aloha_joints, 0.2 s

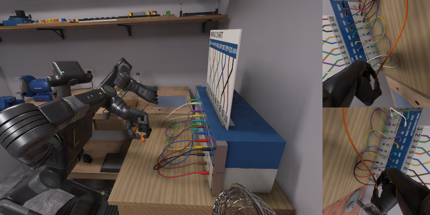R joints 152 35 -105 123 77 -91 22, 485 -176 149, 38 -73 -57, 79 58 -22, 1, tips 18 35 106, 19 57 108, 6 45 63, -11 43 55, -22 42 50. L joints 153 42 -106 126 75 -90 18, 483 212 149, 39 73 -57, -78 58 22, 1, tips 18 -35 106, 19 -57 108, 7 -46 63, -10 -43 56, -22 -42 51. Torso joints 135. Base. Camera 612 -694 513, -9 91 -41, 100 8 -4
[2.671, 0.732, -1.854, 2.203, 1.315, -1.570, 0.314, 0.01, 0.018, -0.035, 0.106, 0.019, -0.057, 0.108, 0.007, -0.046, 0.063, -0.010, -0.043, 0.056, -0.022, -0.042, 0.051, 2.657, 0.608, -1.839, 2.153, 1.339, -1.586, 0.391, 0.01, 0.018, 0.035, 0.106, 0.019, 0.057, 0.108, 0.006, 0.045, 0.063, -0.011, 0.043, 0.055, -0.022, 0.042, 0.050, 0.135, 0.000, 0.000, 0.000]

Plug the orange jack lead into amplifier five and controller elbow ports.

[2.645, 0.782, -1.825, 2.132, 1.326, -1.454, 0.077, 0.00, 0.019, -0.050, 0.097, 0.022, -0.043, 0.099, 0.007, -0.046, 0.063, -0.010, -0.044, 0.055, -0.022, -0.042, 0.051, 2.601, 0.567, -1.777, 2.055, 1.338, -1.493, 0.208, 0.00, 0.019, 0.051, 0.097, 0.021, 0.042, 0.099, 0.006, 0.045, 0.062, -0.010, 0.043, 0.055, -0.022, 0.042, 0.050, 0.136, 0.000, 0.000, -0.001]
